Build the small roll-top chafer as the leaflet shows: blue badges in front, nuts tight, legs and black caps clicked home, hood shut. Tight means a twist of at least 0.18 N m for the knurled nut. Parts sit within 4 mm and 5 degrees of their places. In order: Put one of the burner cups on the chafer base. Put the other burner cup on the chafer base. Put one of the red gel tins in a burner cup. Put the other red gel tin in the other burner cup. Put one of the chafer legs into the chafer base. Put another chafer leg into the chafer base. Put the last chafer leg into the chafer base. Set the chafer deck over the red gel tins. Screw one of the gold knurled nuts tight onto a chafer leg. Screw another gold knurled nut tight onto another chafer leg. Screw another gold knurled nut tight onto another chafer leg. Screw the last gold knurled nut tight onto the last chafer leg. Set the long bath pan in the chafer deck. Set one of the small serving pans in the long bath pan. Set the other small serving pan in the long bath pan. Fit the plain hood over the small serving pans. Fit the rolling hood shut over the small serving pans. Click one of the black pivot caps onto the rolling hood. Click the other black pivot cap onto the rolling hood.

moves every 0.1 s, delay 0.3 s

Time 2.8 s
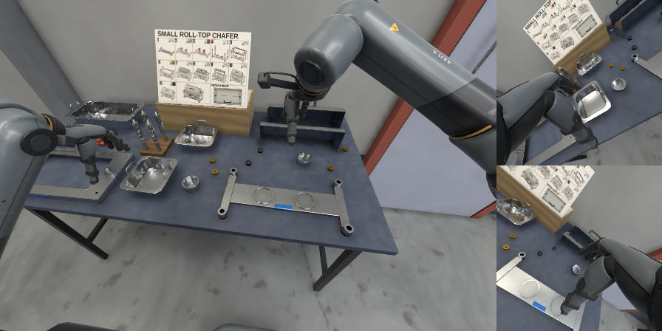C546 R531573351500600500511500599096t517487622i529606624m506607625r482607621e605551287 L414588335500600500490500401096t517513622i529394623m506393625r482393621e391597244

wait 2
R499501498499500502500
R497501496498501504500
R496502494497501507500e503501497
R494503492496502510500e506499495
R493503489495503513500e508500493
R491501487493504516500e510502492
R490500485491505518500e510500491
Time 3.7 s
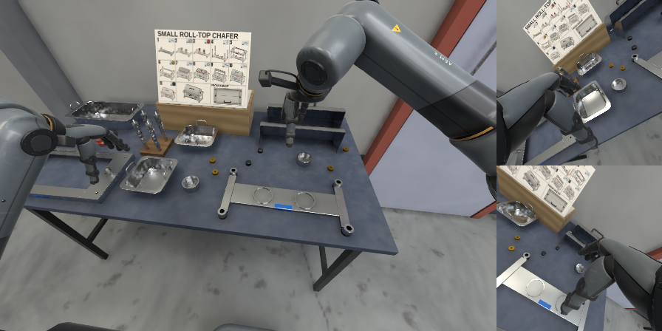C546 R530574349492600496512505599096t517487622i529606623m506607625r482607621e606552285 L414589335501600500490500401096t517513622i529394623m506393625r482393621e391597243

R488498483489507520500e511500490
R488495481487508523500e512501488
R488491479485510526500e513502486
R488486479482512528500e515503484
R489480480480514529500e514501484
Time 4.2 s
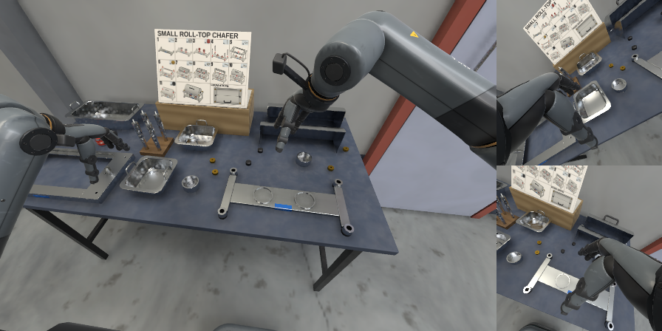C546 R523574341463592485517523596096t517487622i529606623m506607625r482607621e611552281 L414589335501600500490500401096t517513622i529394623m506393625r482393621e391597243

R491476483477516530500e515501481
R494470486474518531500e514500481
R498466490470520532500e514499480
R503463496467521533500e514499479
R509461503465522533500e513498477
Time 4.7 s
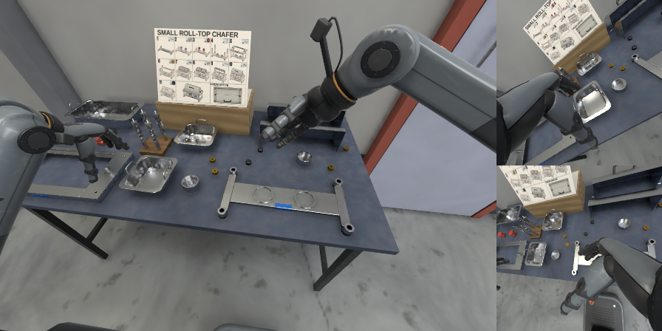C546 R515562329414545475515568572096t517487622i529606623m506607625r482607621e620552270 L414588335501600500490500401096t517513622i529394623m506393625r482393621e391596243

R515462510462523533500e512498477
R522464516460524534500e512496475
R529468521458524534500e512496474
R536473526456524534500e510493474
R541480531455525535500e507492476
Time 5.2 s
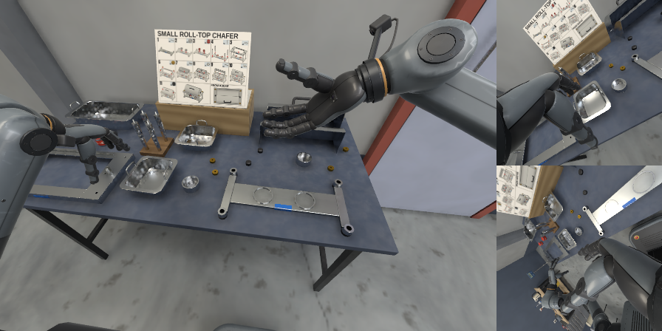C546 R519539332403478510480597513096t517487622i529606623m506607625r482607621e627550258 L414589335501600500490500401096t517513622i529394623m506393625r482393621e391596243

R546487534454526536500e506490476
R550494535455527537500e505490477
R554501534455529538500
R556511530454531539500
R556521523455532539500
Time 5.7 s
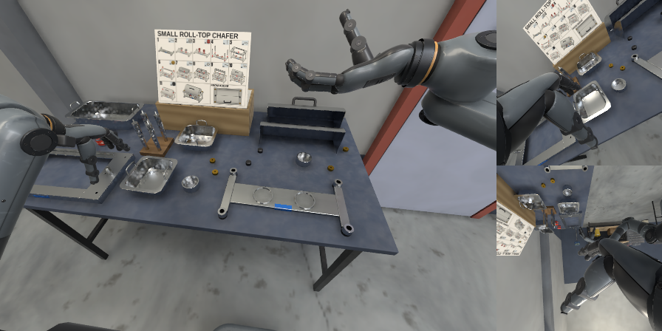C546 R539527348442464573425558469096t517487622i529606623m506607625r482607621e631546247 L414588335501600500490500401096t517513622i529394623m506393625r482393621e391597244

R553529514457533538500
R548536505460532536500
R543541497463531533500
R538543489465531531500
R533544482468530528500
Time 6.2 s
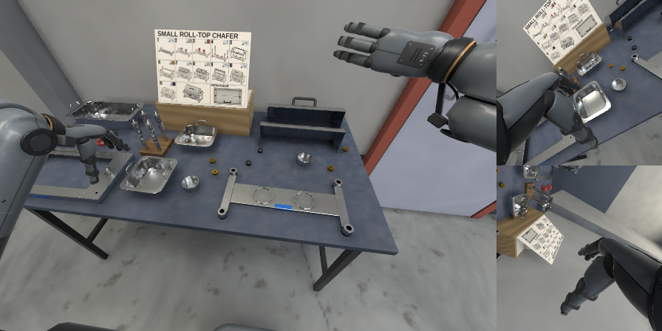C546 R574540364508532594406470518096t517487622i529606623m506607625r482607621e631538234 L414588335501600500490500401096t517513622i529394623m506393625r482393621e391597244

R527542477470529525500
R522539473473528521500
R517535472476525518500
R514530472479523515500
R510525473481520512500
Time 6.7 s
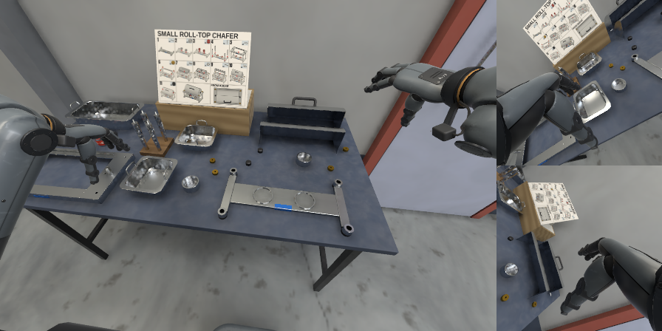C546 R593565353516587547458463583096t517487622i529606623m506607625r482607621e630531227 L414588335500600500490500401096t517513622i529394623m506393625r482393621e391597244

R507521476484517509500
R505516480487514507500
R504511484490511505500
R502507489494507503500
R501504494497503501500
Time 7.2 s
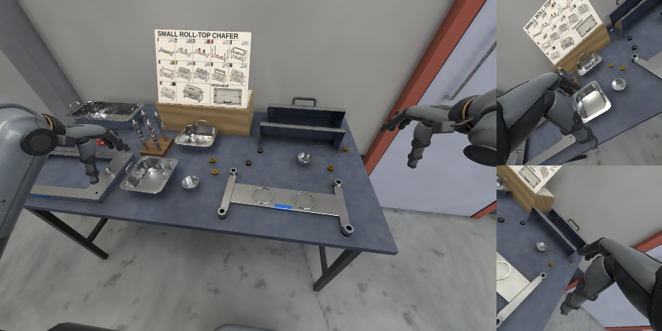C546 R599580337504600509501491600096t517487622i529606623m506607625r482607621e629527223 L414588335500600500490500401096t517513622i529394623m506393625r482393621e391597244

R501502498498501500500
R500500500
hold
hold
hold
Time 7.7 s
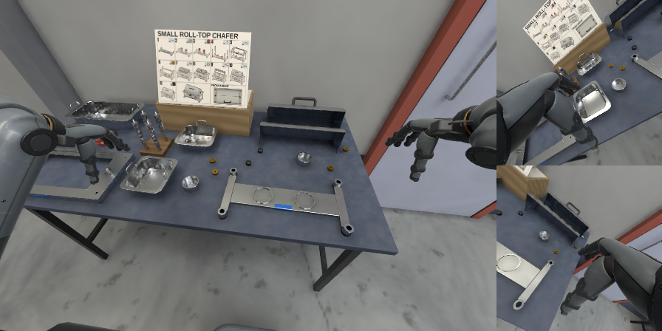C546 R600583333500600500511500599096t517487622i529606623m506607625r482607621e628527223 L414588335501600500490500401096t517513622i529394623m506393625r482393621e391597244

Lr500502501
Lr502525501
Lr505554485
Lr504558459
Lr502537448
hold
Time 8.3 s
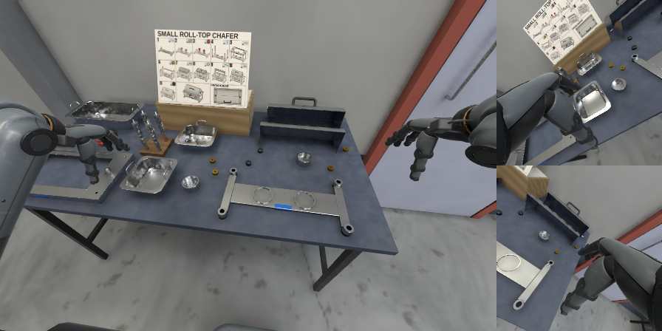C546 R600583333500600500511500599096t517487622i529606623m506607625r482607621e628527223 L414588335500600500490500401096t517513622i529394623m506393625r485423620e391597244

hold
Lr500500495
L502502501t500499500i500501500m500501500
L509511507
L517520514t500498501i500501501
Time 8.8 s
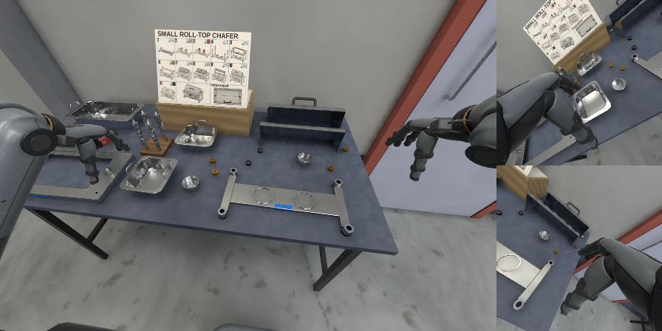C546 R600583333500600500511500599096t517487622i529606623m506607625r482607621e628527223 L414588335501600500490500401096t517513622i529394623m506393625r487460568e391597244

L524528520m500501500
L527532522500501500500t500498501i500502501m500503500
L529534523
L529534523t500498501i500501500m500503500
L529534523501501501500t500495501i500501500
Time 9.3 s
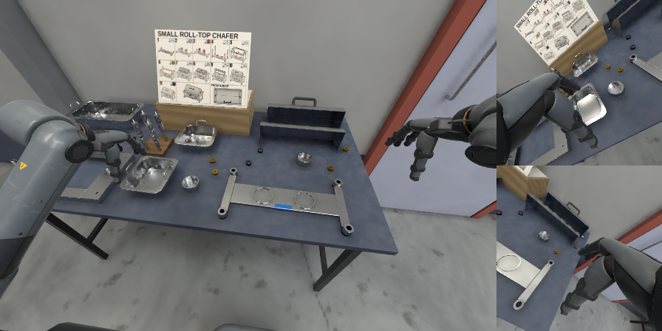C546 R600583333500600500511500599096t517487622i529606623m506607625r482607621e628527223 L423600343501600499489499401096t517511623i529397624m506395625r487460567e393598247

L529534523t500490502i500504501m500504500r500500498
L529534524t500499500i500501500m500502500r500501500
L529534524t500501500i500502500m500502500r500500501
L528535523501501500500r500500501
L526535520
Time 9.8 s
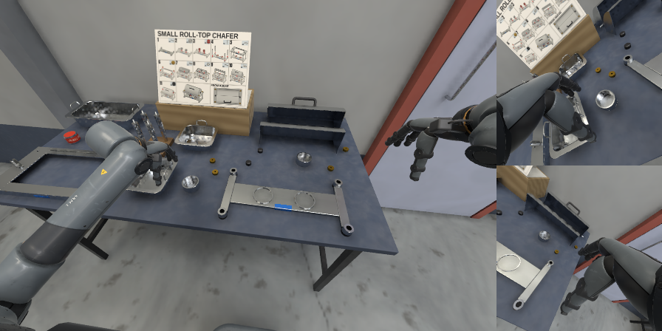C546 R600583333500600500511500599096t517487622i529606623m506607625r482607621e628527223 L439619356500600499488499401087t517503624i528400625m506400624r487460566e399602257

L516532512
L507527505
L502516501
L500507500
hold
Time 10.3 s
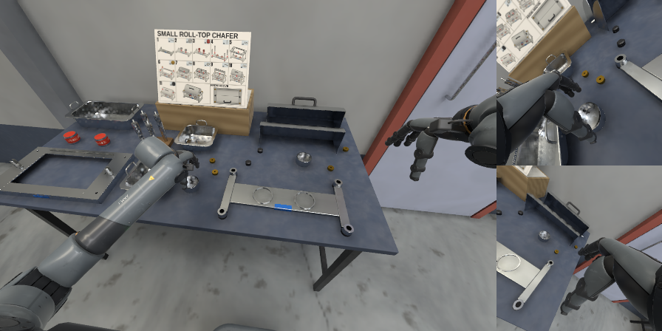C546 R600583333500600500511500599096t517487622i529606623m506607625r482607621e628527223 L450637365500600499488499401089t517506624i528401625m506400624r487460567e407607263

hold
L499501500t500501500m500501500
L496507498t500499500i500501500
L494514496t500494501i500503500m500504500r500500498
L496517497t500499500i500501500m500501500r500500499
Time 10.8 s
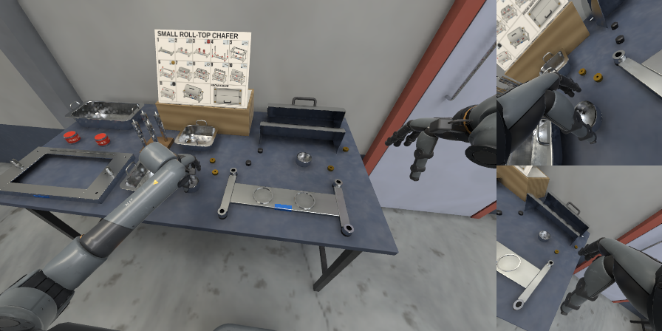C546 R600583333500600500511500599096t517487622i529606623m506607625r482607621e628527223 L450639365500600500488500401089t517506624i528401625m506400624r487460567e407608262

L499517499t500493502i500504501m500505501r500500499
L500511500t500482502i499510501m500510500r500500497
Lt500502500i500499500m500499500r500500501
L500500500t500499500i500501500m500501500r500500501
Lt500511497i500498499m500503500r500500502
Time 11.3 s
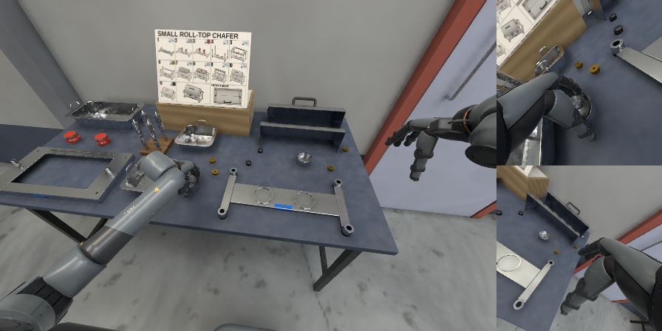C546 R600583333500600500511500599096t517487622i529606623m506607625r482607621e628527223 L448647364500600500488500401073t517497626i528407626m506407625r487460565e408609259

Lt500501498i499506499m500512500r500500501
Lt500496498i499508499m500512500
Lt500492499i499510500m500505500
Lt500490500i499505500m500505500
Lt500498500i500505500
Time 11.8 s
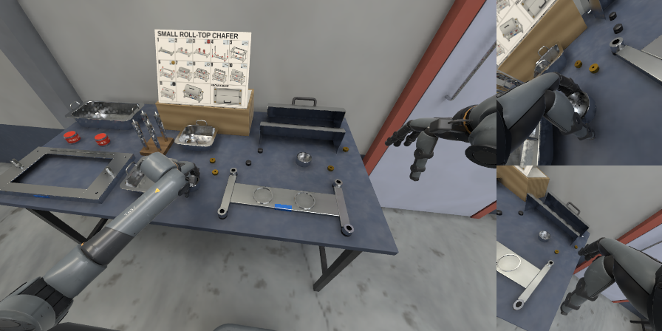C546 R600583333500600500511500599096t517487622i529606623m506607625r482607621e628527223 L448647364500600500488500401067t517498624i527412625m506417625r487460566e408609259

Li500500499m500501500
Lt500489500i500505500m500505499r500500499
Lt501475498i499510499m500510497r500500497
Lt502468495i499514499m500515496
Li499514498r500500497
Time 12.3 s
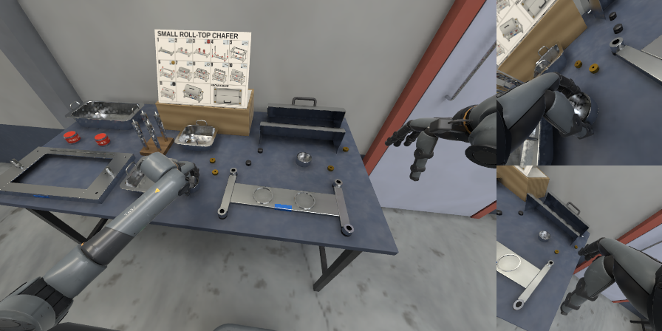C546 R600583333500600500511500599096t517487622i529606623m506607625r482607621e628527223 L448647364500600500488500401059t517494624i527418624m506419625r487460566e408609259

Lt502469495i499517498m500517496r500500497
Lr500500497
Lr500500497
hold
L501498500i499516498r500499497
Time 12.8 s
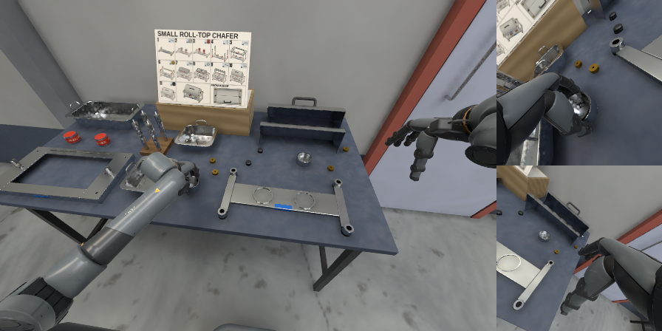C546 R600583333500600500511500599096t517487622i529606623m506607625r482607621e628527223 L448647364500600500488500401056t517491624i527419625m506419625r487460561e408609259

L506489499
L514480497
L528482494t503469495m500516496r500499499
L542487492500501500500
L548490492
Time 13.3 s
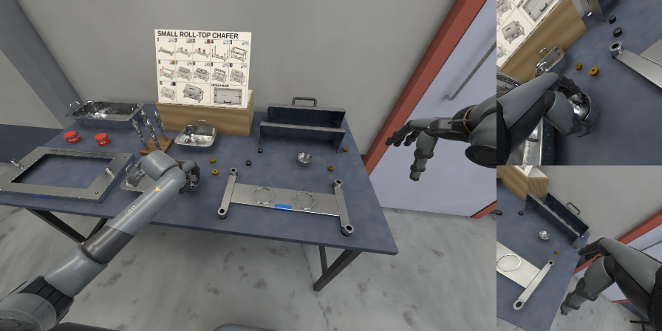C546 R600583333500600500511500599096t517487622i529606623m506607625r482607621e629527223 L451642364500600500488500401056t516491624i527419625m506420625r487459558e408609260

L549491491
L549491491
L548490491e522504516
L548490491501501500500e523502516
L548491491e526502515
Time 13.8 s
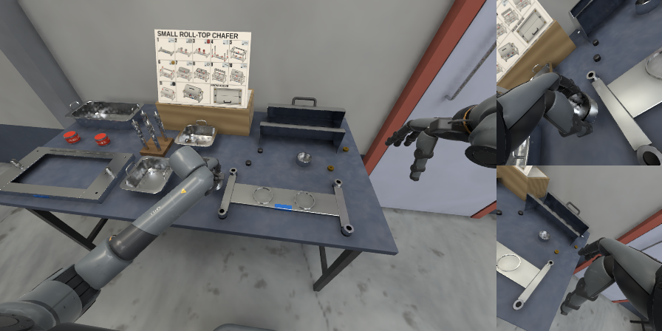C546 R600583333500600500511500599096t517487622i529606623m506607625r482607621e628527223 L473637360500600500487500401056t517491624i527419625m506420625r487458557e416612266

L548491491e529502516
L548491491e530501516
L548491491
L545494491500501499500
L530506494
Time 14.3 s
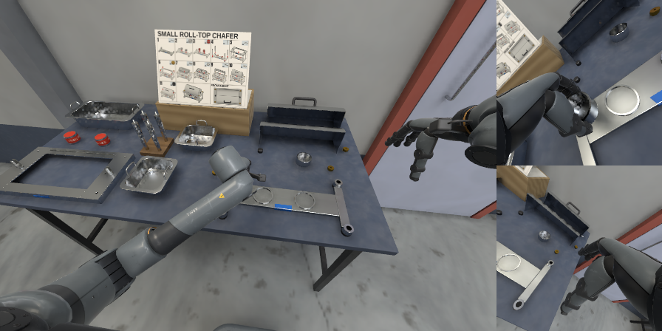C546 R600583333500600500511500599096t517487622i529606623m506607625r482607621e628527223 L503632355500600500487500401056t517491624i527419625m506420625r487458557e434614276

L515517497
L505515499
L501507499
L501502499
hold
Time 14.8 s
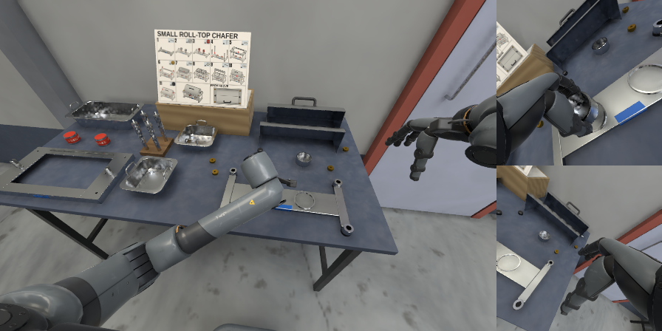C546 R600583333500600500511500599096t517487622i529606623m506607625r482607621e628527223 L517635352500600500486500401056t517491624i527419625m506420625r487458557e443614278

hold
hold
L498508498
L496516497
L497517497
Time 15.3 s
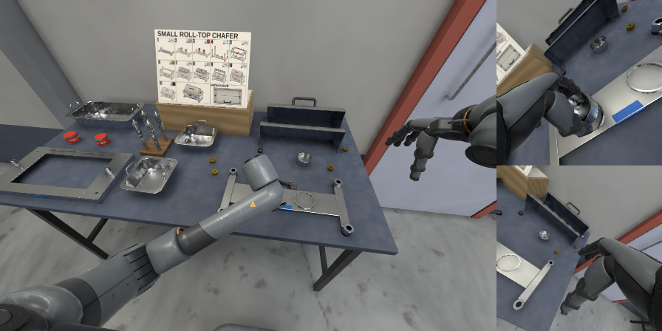C546 R600583333500600500511500599096t517487622i529606623m506607625r482607621e628527223 L518636352501600500486500401056t517491624i527419625m506420625r487458557e443615278

L499514499
L500508500
L500503499
hold
hold
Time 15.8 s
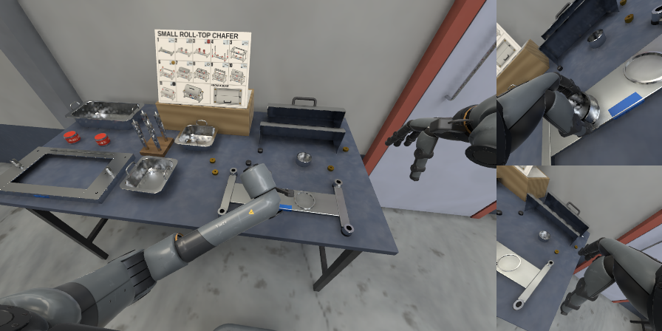C546 R600583333500600500511500599096t517487622i529606623m506607625r482607621e628527223 L517643351501600500486500401056t516491624i527419625m506420625r487458557e442616276

Lt504469495r500499499
Rr501492501
Rr503463497
Rr505438472
Rr504448451
Rr501474456
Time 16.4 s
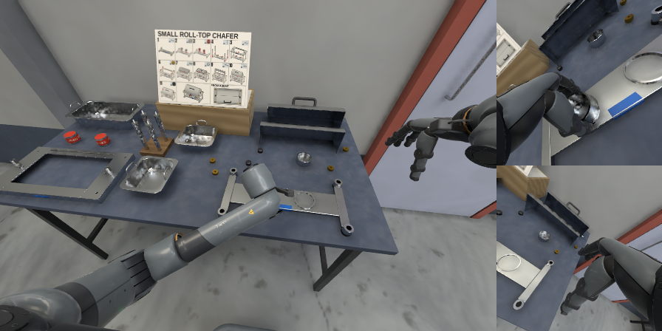C546 R600583333500600500511500599096t517487622i529606623m506607625r483592622e628527223 L517643351501600500486500401056t517491624i527419625m506420625r486457556e442616276

hold
Rr500498493
Rr500500495
Rr500501495 L500500500
Rr500501497
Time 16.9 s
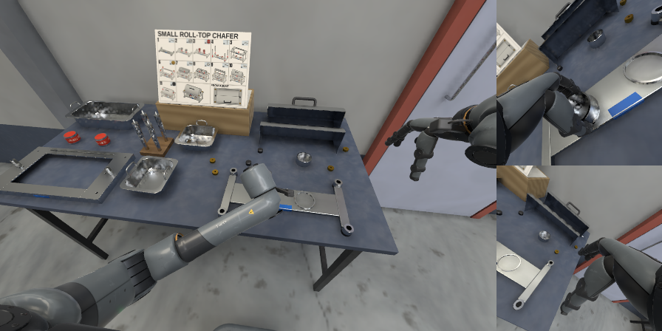C546 R600583333500600500511500599096t517487622i529606623m506607625r487540571e628527223 L517643351501600500486500401056t517491624i527419625m506420625r486457556e442616276

hold
hold
L500500500
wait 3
Lt502478498i499511499m500511498
Lt501494500i500503500m500503500
Lt500501500i500499500m500499500
Lt500501500i500499500m500499500
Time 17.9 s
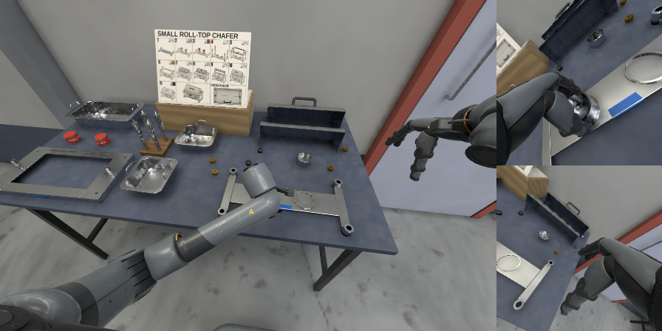C546 R600583333500600500511500599096t517487622i529606623m506607625r487540567e628527223 L517643351501600500486500401056t517491624i527419625m506420625r486457556e442616276

Lt500501500i500499500m500499500
L500498500t500501500i500498500m500498500
L500495499t500504500i500495500m500494500r500500501
L500491499t500504500i501494500m500493500r500501505
L500488500t500502500i500496500r500503506
L500485500t500502500i500496500m500495500r500502507
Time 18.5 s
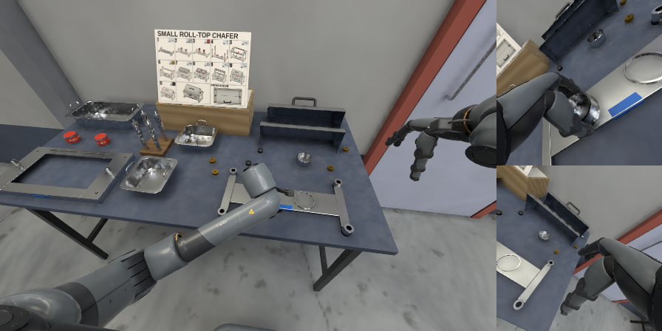C546 R600583333500600500511500599096t517487622i529606623m506607625r487540567e628527223 L517642351500600500486500401062t517495624i527415625m506416625r486457556e442616276

L500481500i500497500r500501505
L500472500r500500504
L500462500500500501500
L500454501
L500449501e510486520
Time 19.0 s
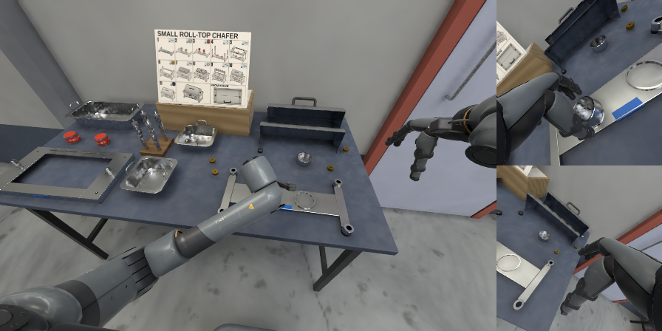C546 R600583333500600500511500599096t517487622i529606623m506607625r487540567e628527223 L517635351501600500486500401073t517499624i528409625m506408625r487460564e443615277

L500448500e511484521
L500450500e514484520
L500456500e514484518
L500466500e511486515
L500481500500499500500
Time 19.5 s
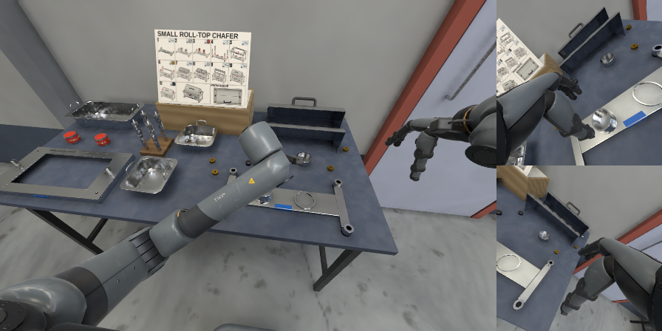C546 R600583333500600500511500599096t517487622i529606623m506607625r487540567e628527223 L517607351500600500485500401075t517499624i528408625m506408625r487460566e450607288

L500494500
L500500500500500500500
hold
B500500502
B500500511
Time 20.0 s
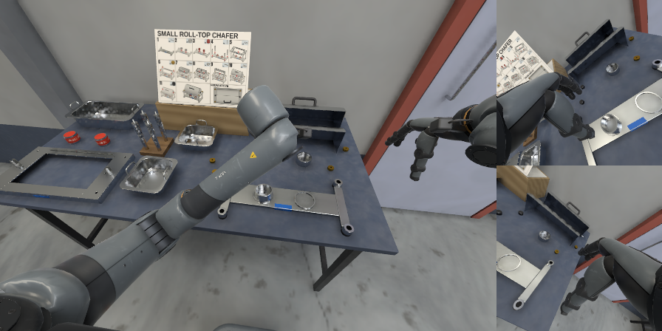C546 R600583333500600500511500599096t517487622i529606623m506607625r487540567e628527223 L517595351500600500486500401075t517499624i528408625m506408625r487460566e453603292

B500500527
R498500501 L498500501 B500500545
B500500557
L497500501 B500500564
B500500565
B500500561
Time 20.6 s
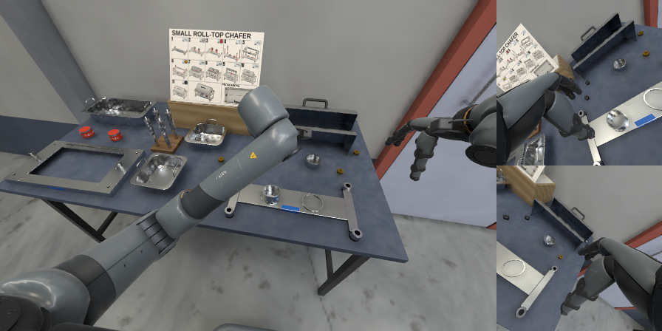C546 R600583333500600500511500599096t517487622i529606623m506607625r487540567e628527226 L517595351500600500486500401075t517499624i528408625m506408625r487460566e450603291

B500500551
B500500537
B500500519
L502500499
R502500498
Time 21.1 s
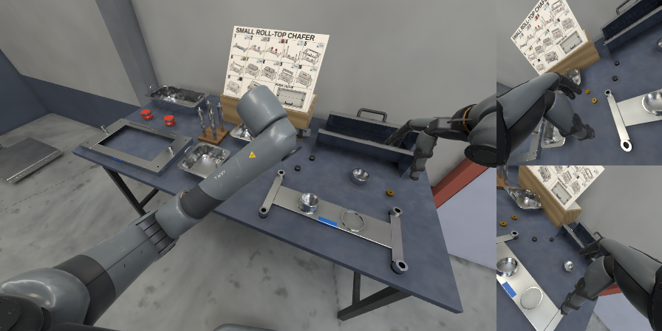C546 R600583333500600500511500599096t517487622i529606623m506607625r487540567e629527225 L517595351500600500486500401075t517499624i528408625m506408625r487460566e452603292

L502499499
hold
hold
hold
hold
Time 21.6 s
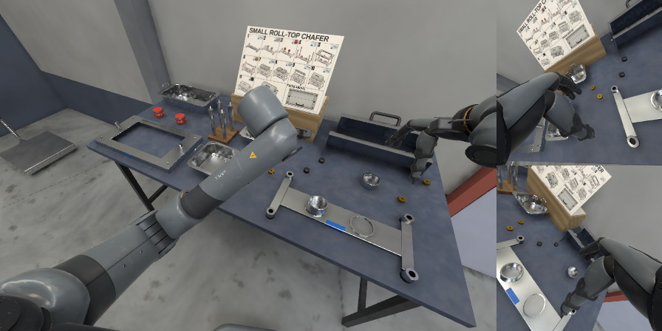C546 R600583333500600500511500599096t517487622i529606623m506607625r487540567e628527223 L517595351500600500486500401075t517499624i528408625m506408625r487460566e452603292

hold
R505511508500499500500t500501500i500499500m500499500
R511523518500498500500t500502501i500498501m500498500
R515532526500497500500t500507502i500496501m500495500r500500499
R518536529500496500500t500503501i500498501m500497500r500499500
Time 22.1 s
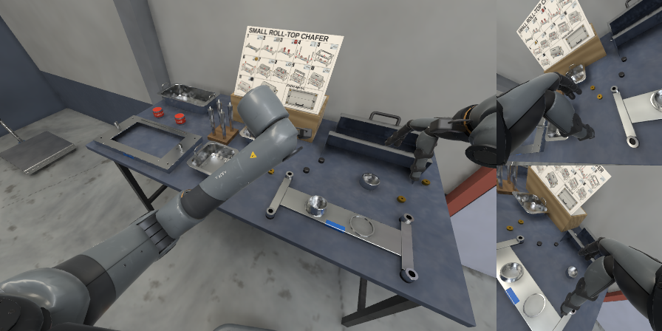C546 R600583333500600500511500599096t517487622i529606624m506607625r487540567e629528224 L517595351500600500486500401075t517499624i528408625m506408625r487460566e453603292

R518537529501496500500r500499500
R518538529501496500500t499500500i500499500r500500501
R518537529501496500500t500501500m500499500r500501500
R518537530501496500500t500502500i500498500m500498500
R519538531501497499500t500505501i500497500m500496500r500500499
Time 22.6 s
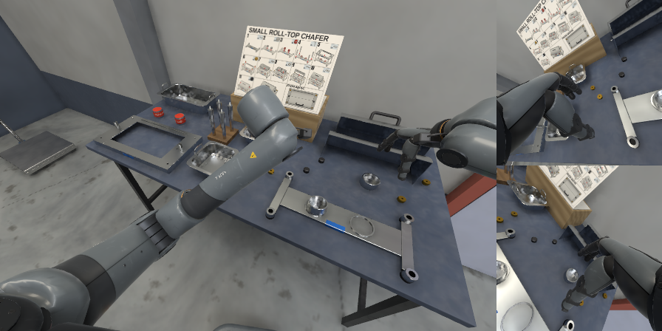C546 R609602348500600499504501600095t517491623i529603625m506603625r487540567e632546238 L517595351500600500486500401075t517499624i528408625m506408625r487460566e452603292

R519537530501497499500t500501500i500498500m500497500r500499500
R518537529501496500500r500499500
R516538526501497500500t500499500r500500501e487521527
R511534517501498499500r500501500e489516519
R506528509
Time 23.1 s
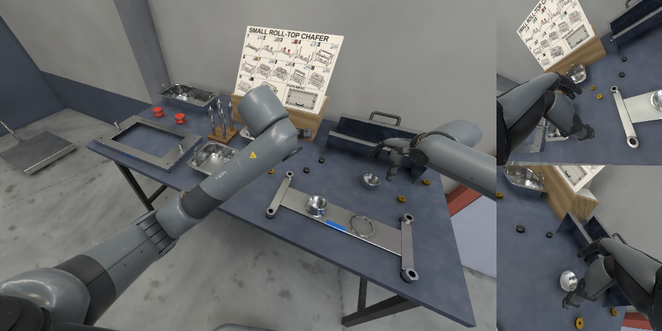C546 R619624364500600499497501600088t517495624i528599625m506600624r487540567e628563253 L517595351500600500486500401075t517499624i528408625m506408625r487460566e452603292

R502517503
R501507500
R500502500501500500500
hold
hold
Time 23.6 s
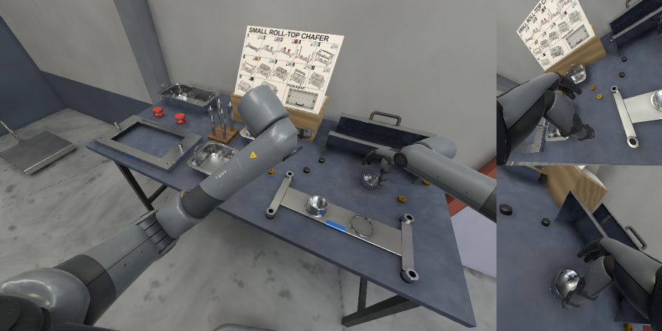C546 R623638370500600499494501600089t517494624i528599625m506599624r487541567e624569259 L517595351500600500486500401075t517499624i528408625m506408625r487460566e453603292

hold
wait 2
R500508494t500501500m500499500
R499517490t500502500i500499500m500498500
R499521492t500504501i500497500m500497500
R500520497t500501500i500499500m500499500
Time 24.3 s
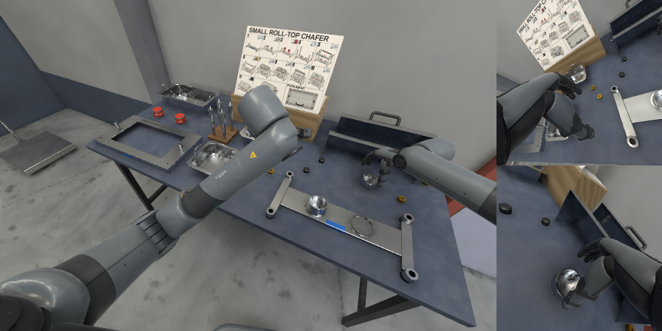C546 R623639370500600500494500600089t517494624i528599625m506599624r487541567e624570259 L517595351500600500486500401075t517499624i528408625m506408625r487460566e453603292

R500512500
hold
hold
Rt500501500i500497500m500497500
Rt500507500i499492500m500491500
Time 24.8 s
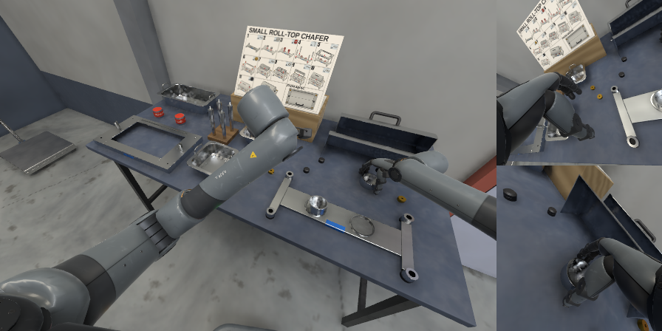C546 R623648368500600500493500600084t517497624i528597625m506597624r487541567e624573258 L517595351500600500486500401075t517499624i528408625m506408625r487460566e453603292

Rt500510500i499488500m500488500
Rt500510500i499488500m500488500
Rt500509499i499489500m500489500
Rt500509500i500495500m500495500
Rt500499500i500500499m500500499
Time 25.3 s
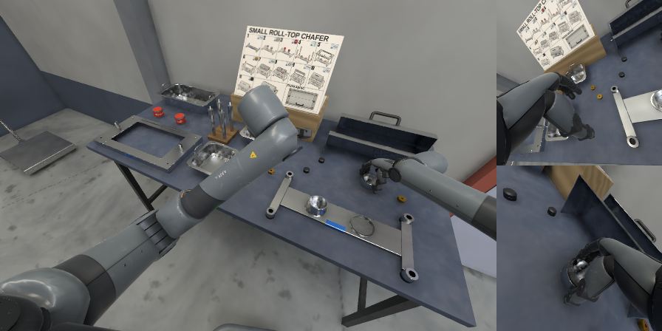C546 R623648368500600500493500600066t517504624i527587625m506587625r487541567e624573258 L517595351500600500486500401075t517499624i528408625m506408625r487460566e453603292

Rt501510500i500495500m500495499r500500499
Rt502522498i499489499m500489498r500500497
Rt502531495i499485498m500486497
Ri499486498r500500497
Rt502532495i499483498m500484497r500500497
